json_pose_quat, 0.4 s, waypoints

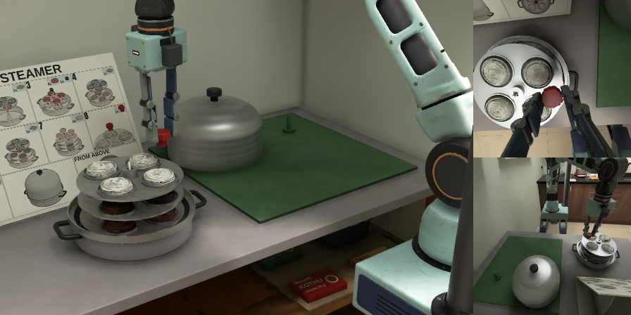R 522 259 195, 0 0 -100, 19 -98 0, 32. Base. Camera -507 824 636, 75 -54 -40, -58 -81 0
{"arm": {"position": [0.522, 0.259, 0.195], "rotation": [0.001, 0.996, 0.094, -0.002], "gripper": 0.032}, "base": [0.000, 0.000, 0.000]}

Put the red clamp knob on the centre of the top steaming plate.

{"arm": {"position": [0.514, 0.331, 0.198], "rotation": [-0.004, 0.992, 0.130, 0.002], "gripper": 0.025}}
